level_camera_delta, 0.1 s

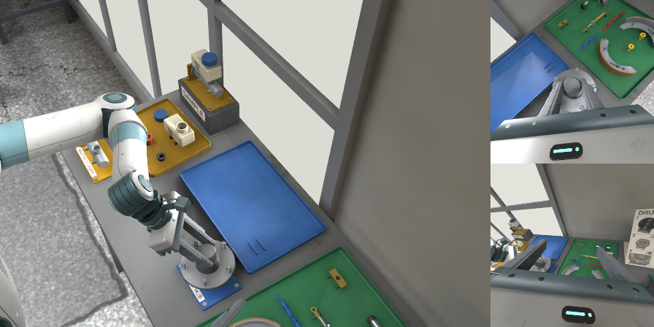R 45 778 288, 47 43 77, 71 34 -62, 128. L -76 1007 573, 55 83 -4, -7 0 -100, 44. Camera 1130, 1 77 64, 100 -1 0

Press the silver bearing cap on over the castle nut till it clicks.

R501501500500500500500 L499516501500500502490
